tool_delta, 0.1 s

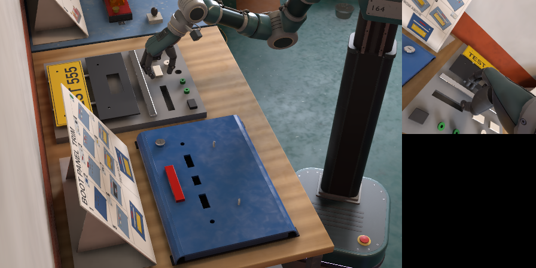R -110 1152 1507, 0 100 -1, -96 0 -28, 37, tips 15 20 124, 23 73 125, 6 73 126, -10 41 66, -21 39 60. Base. Camera 1271, 1 68 73, 100 -1 0

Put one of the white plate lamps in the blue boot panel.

R444493500500500500501t500500500i500500500m500500500r500500499l500500500 B500500500
